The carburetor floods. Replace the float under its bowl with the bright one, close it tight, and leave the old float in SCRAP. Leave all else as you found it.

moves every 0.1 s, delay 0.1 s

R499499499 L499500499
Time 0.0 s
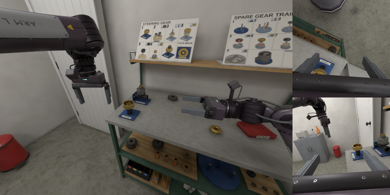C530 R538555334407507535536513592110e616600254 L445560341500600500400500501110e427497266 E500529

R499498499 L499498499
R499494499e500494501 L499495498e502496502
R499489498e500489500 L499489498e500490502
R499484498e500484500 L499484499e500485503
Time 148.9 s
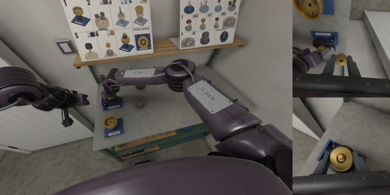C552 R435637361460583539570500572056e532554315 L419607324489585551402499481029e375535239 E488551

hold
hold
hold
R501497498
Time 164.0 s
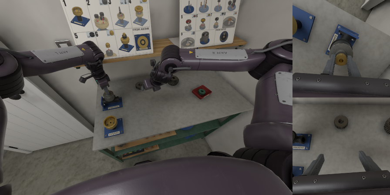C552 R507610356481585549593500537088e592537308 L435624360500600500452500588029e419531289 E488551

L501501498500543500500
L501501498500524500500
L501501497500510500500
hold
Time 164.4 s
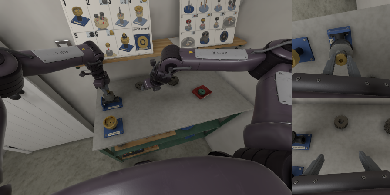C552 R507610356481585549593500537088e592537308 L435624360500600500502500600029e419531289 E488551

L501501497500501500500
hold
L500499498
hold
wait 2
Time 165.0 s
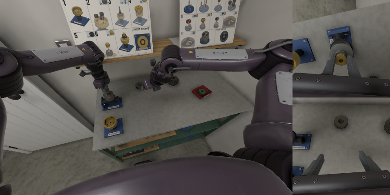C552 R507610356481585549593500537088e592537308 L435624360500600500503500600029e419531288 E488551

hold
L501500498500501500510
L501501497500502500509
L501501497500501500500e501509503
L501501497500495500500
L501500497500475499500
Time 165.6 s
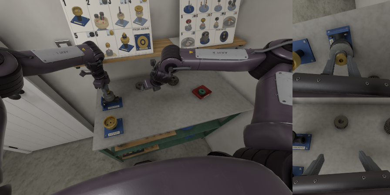C552 R507610356481585549593500537088e592537308 L435625360500600500504500600035e419532289 E488551

L500498498500455500500
L500499498500447500500e502512504
L499500498500445500500
L499500498500445500500e503508503
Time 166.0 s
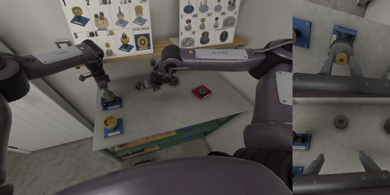C552 R507610356481585549593500537088e592537308 L435624360500600500451500587038e417536289 E488551

L500500498500445500500e504503502
L500499498500445500500e505500502
L500498498500445500500e504502502
L500498498500445500500e504503502
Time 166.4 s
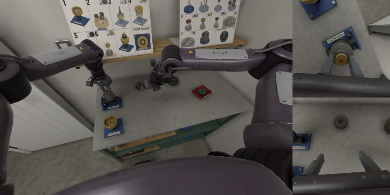C552 R507610356481585549593500537088e592537308 L435625360500600500402500522038e417537289 E488551

L500500498500448500479
L500500498500465500500
hold
L500499498501517500500
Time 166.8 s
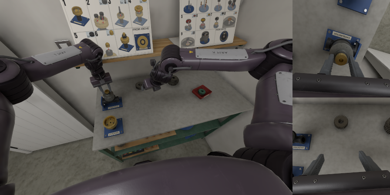C552 R507610356481585549593500537088e592537308 L435624360500600500412500453038e416538289 E488551

L500499498501543500500e507492502
L500499498500554500500
L500499498500555500500
L500499498500555500500
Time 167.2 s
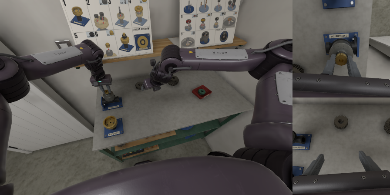C552 R507610356481585549593500537088e592537308 L435625360500600500400500501029e417535289 E488551

L500499498500555500500
L500499498500555500500e507497502
L500499498500555500500e505501502
L500499498500555500500e506502503
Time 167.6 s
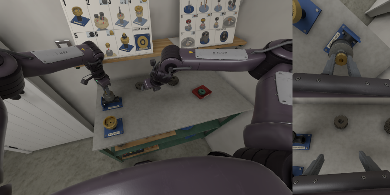C552 R507610356481585549593500537088e592537308 L435625360500600500434500575029e418532288 E488551

L500499498500552500510e505503503
L500499497500535500509
hold
L500499498500483500500
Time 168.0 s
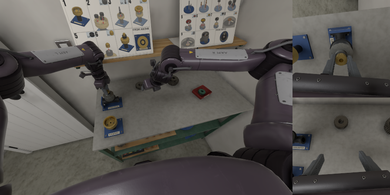C552 R507610356481585549593500537088e592537307 L435625360500600500498500600034e419532288 E488551

L500499498500457500500
L499500498500446500500
L499500498500445500500
L499500498500445500500e503509503
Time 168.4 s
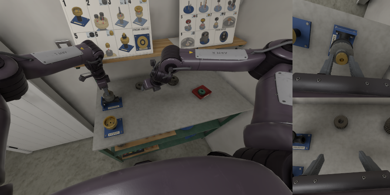C552 R507610356481585549593500537088e592537308 L435625360500600500451500587038e417535289 E488551

L500499498500445500500e506502503
L500499498500445500500e505503503
L501499498500445500500e504503502
L500500498500445500500e504504502
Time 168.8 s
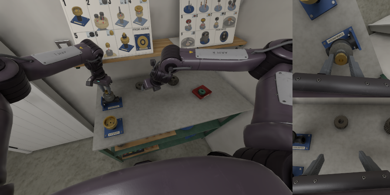C552 R507610356481585549593500537088e592537308 L435624360500600500401500511038e416537289 E488551

L500499499500448500478e504503502
L499499498500465500500
hold
L500500498500517500500
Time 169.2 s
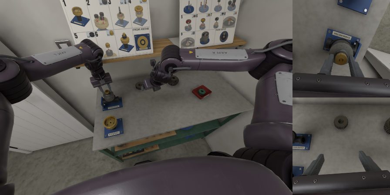C552 R507610356481585549593500537088e592537308 L435625360500600500412500453036e417538289 E488551

L500500498500543500500
L500500498500554500500e509490501
L500500498500555500500
L500500498500555500500
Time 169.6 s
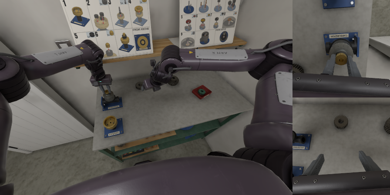C552 R507610356481585549593500537088e592537308 L435625360500600500400500501028e418535289 E488551

L500500498500555500500e506498502
L500500497500555500500
L500500497500555500500e503503502
L500500497500555500500e503506503
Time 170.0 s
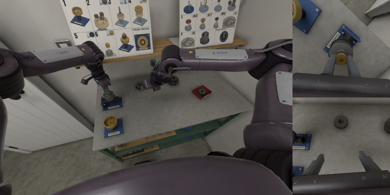C552 R507610356481585549593500537088e592537308 L435625360500600500433500575028e419531288 E488551

L500500497500552500510e504504503
L500500497500535500509
hold
L500500497500483500500
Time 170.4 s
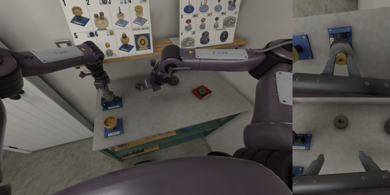C552 R507610356481585549593500537088e592537307 L435624360500600500498500600028e419531288 E488551

L500499498500457500500
L499499499500446500500
L499500499500445500500
L499500498500445500500e502509503
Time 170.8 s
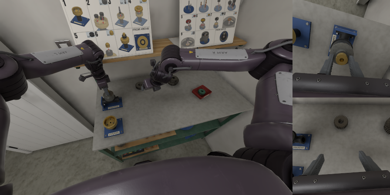C552 R507610356481585549593500537088e592537308 L435624360500600500442500581037e417536289 E488551

L500499498500445500500e503505502
L500498498500445500500e504503502
L500499498500445500500e505502502
L500499498500445500500
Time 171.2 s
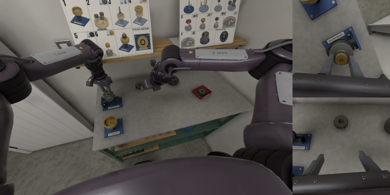C552 R507610356481585549593500537088e592537308 L435625360500600500402500522037e416537289 E488551

L500500498500448500479e503509503
L499500498500464500500
L500499498500483500500
hold
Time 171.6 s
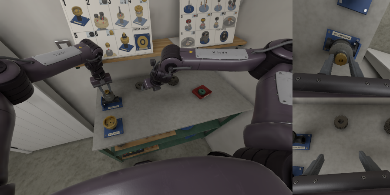C552 R507610356481585549593500537088e592537308 L435624360500600500413500450034e416539289 E488551

L499500498500499500500
hold
hold
hold
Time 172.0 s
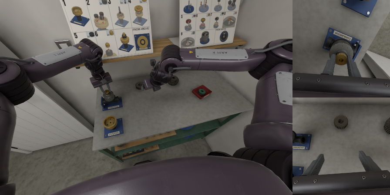C552 R507610356481585549593500537088e592537308 L435624360500600500414500448028e416539289 E488551

hold
L500500498500523500500e507491501
L500500498500546500500
L500500498500555500500
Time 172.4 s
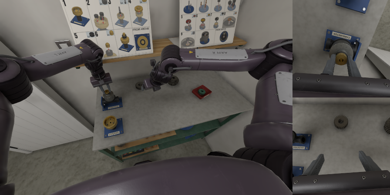C552 R507610356481585549593500537088e592537308 L435625360500600500405500470028e417537289 E488551

L500500498500555500500
L500500498500555500500
L500500498500555500500
L500500498500555500500e505499501
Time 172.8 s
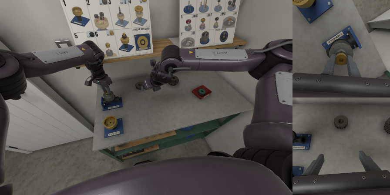C552 R507610356481585549593500537088e592537308 L435625360500600500414500550028e419533289 E488551

L500500497500555500500e503503502
L500500497500555500500e502504502
L500500497500552500510
L500500497500535500509e505503503
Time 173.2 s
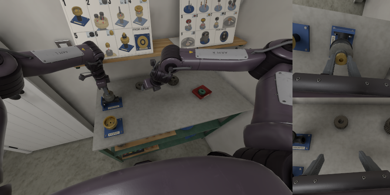C552 R507610356481585549593500537088e592537307 L435625360500600500479500598028e419532288 E488551

hold
L500500497500483500500
L499499499500458500500
L499499499500446500500
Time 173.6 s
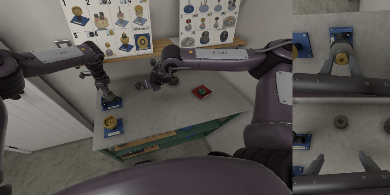C552 R507609356481585549593500537088e592537308 L435625359500600500480500598037e418532289 E488551

L500499498500444500500
L500499498500445500500e501508502
L499499498500445500500e504502502
L500499498500445500500e504503502
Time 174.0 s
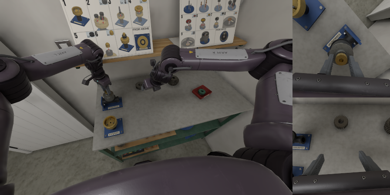C552 R507610356481585549593500537088e592537308 L435625360500600500409500541037e417537289 E488551

L500500498500445500500e505501502
L500500498500445500500
L500499498500448500479
L499500498500465500500
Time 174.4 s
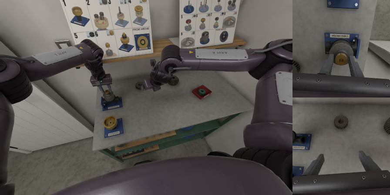C552 R507610356481585549593500537088e592537308 L435625360500600500404500471037e417537289 E488551

hold
L500499498501517500500
L500499498501543500500e506491501
L500499497500554500500
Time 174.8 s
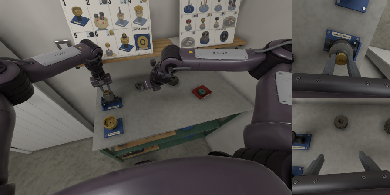C552 R507610356481585549593500537088e592537307 L435625360500600500402500480028e416537289 E488551

L500499497500555500500
L500499497500555500500
L500499497500555500500
L500499497500555500500
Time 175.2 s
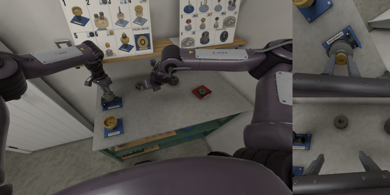C552 R507610356481585549593500537088e592537307 L435625360500600500419500559028e418533288 E488551

L500499497500555500500e508498503
L500499497500555500500e506502503
L500499497500552500510e505504503
L500499497500536500500
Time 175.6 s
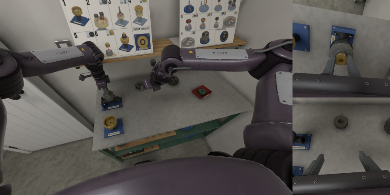C552 R507610356481585549593500537088e592537307 L435625360500600500479500598028e418531288 E488551

L500499497500513500500
L500499497500482500500
L500499498500457500500
L499499499500447500500
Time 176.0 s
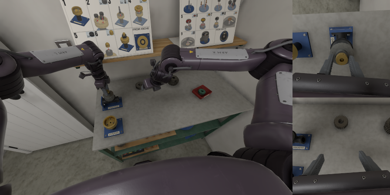C552 R507609356481585549593500537088e592537308 L435624359500600500479500598038e418532288 E488551

L499500498500445500500
L499500498500445500500e502508503
L500500498500445500500e505503503
L500499498500445500500e505503503
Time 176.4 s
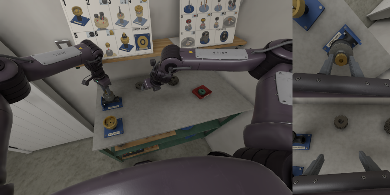C552 R507610356481585549593500537088e592537307 L435625360500600500414500551038e416537289 E488551

L500499498500445500500e506502503
L500499498500445500500
L500499498500448500478
L499500498500465499500
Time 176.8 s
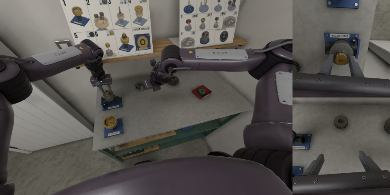C552 R507610356481585549593500537088e592537308 L435625360500600500404500471038e416538289 E488551

Le504500502
L500499498500517500500e508489501
L501498498500543500500
L500499497500553501500
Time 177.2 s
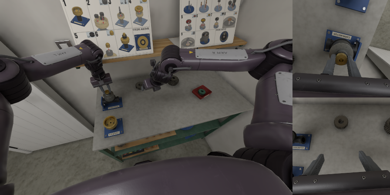C552 R507610356481585549593500537088e592537308 L435625360501600500405500470028e417537289 E488551

L500499497500555500500
L500499497500556500500
L500499497500556500500
L500499497500555500500e506500502
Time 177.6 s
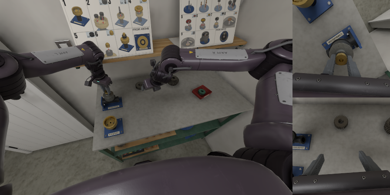C552 R507610356481585549593500537088e592537307 L435625360501600500414501551028e418533288 E488551

L500499497500555500500e504503502
L500499497500555500500e504504503
L500499497500552500510
L500499497500535500500e504503502
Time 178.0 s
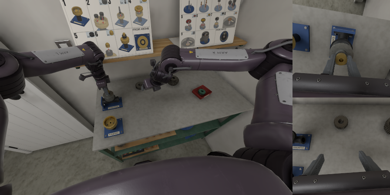C552 R507610356481585549593500537088e592537307 L435625360500600500488500599028e419531288 E488551

hold
L500499497500483500500
L499499499501457500500
L499500499500446500500
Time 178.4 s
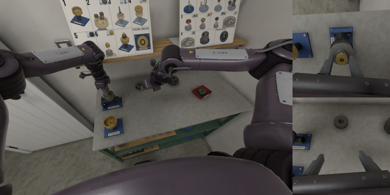C552 R507610356481585549593500537088e592537308 L435625360500600500470500595038e418534289 E488551

L499500498500445500500
L500500498500445500500e502507502
L500499498500445500500e504502502
L500498498500445500500e504502502
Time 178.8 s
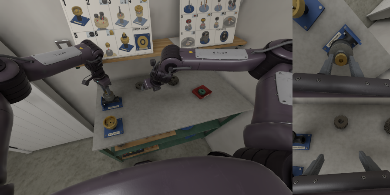C552 R507610356481585549593500537088e592537307 L435625360500600500414500551038e417537289 E488551

L500499498500445500500e504503502
L500500498500445500500e503506502
L500500498500448500478
L500500498500464500500
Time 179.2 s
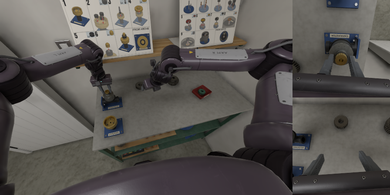C552 R507610356481585549593500537088e592537308 L435625360500600500404500471038e416538289 E488551

L500499498500483500500
hold
L500499498500499500500
hold
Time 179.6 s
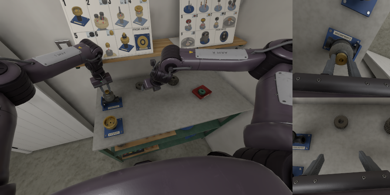C552 R507610356481585549593500537088e592537308 L435625360500600500414500448028e416540289 E488551

hold
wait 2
L500500498500523500500e506494501
L500500498500546500500
L500500498500555500500
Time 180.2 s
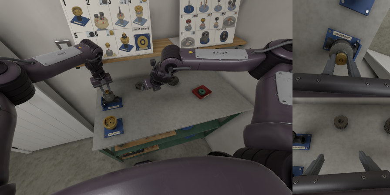C552 R507610356481585549593500537088e592537308 L435625360500600500408500460028e416538289 E488551

L500500498500555499500
L500500498500555500500
L500500498500555500500
L500500498500555500500
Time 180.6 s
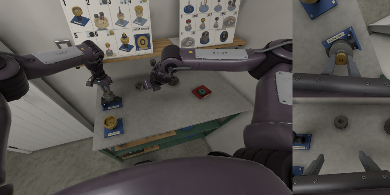C552 R507610356481585549593500537088e592537308 L435625360500600500409500541028e418534289 E488551

L500500497500555500500e506498502
L500500497500555500500e503503502
L500500497500552500510
L500500497500535500500e505502503
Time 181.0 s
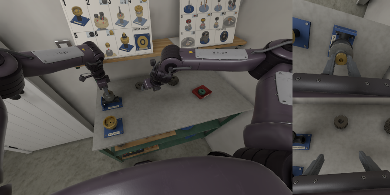C552 R507610356481585549593500537088e592537307 L435625360500600500469500595028e419532288 E488551

hold
L500499497500483500500
L499499499500457500500
L499499499500446500500
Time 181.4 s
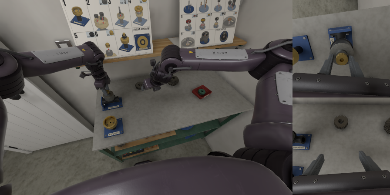C552 R507610356481585549593500537088e592537308 L435625359500600500489500599038e418532289 E488551

L499500498500445500500
L500500498500445500500e501509502
L500499498500445500500e504504502
L500499498500445500500e504503502
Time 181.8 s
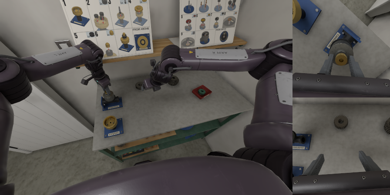C552 R507610356481585549593500537088e592537308 L435625360500600500420500559038e417537289 E488551

L500499498500445500500e505500502
L500499498500445500500
L500499498500448500478
L499500498500464500500
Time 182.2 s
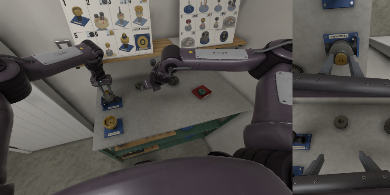C552 R507610356481585549593500537088e592537308 L435625360500600500402500481038e417537289 E488551

L500500498500487500500
L500500498500518500500
L500499498500543500500e507491501
L500499498500553500500
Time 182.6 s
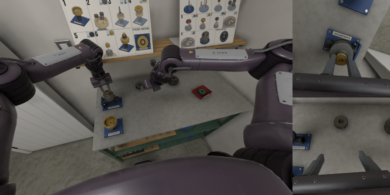C552 R507610356481585549593500537088e592537308 L435625360500600500408500461028e416539289 E488551

L500499498500555500500
L500499498500556500500
L500499498500555500500
L500499498500555500500
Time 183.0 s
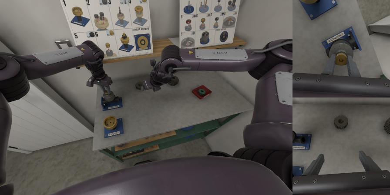C552 R507610356481585549593500537088e592537308 L435625360500600500409500541028e418535289 E488551

L500499498500555500500e507498502
L500499498500555500500e504503502
L500499497500552500510
L500499497500535500500
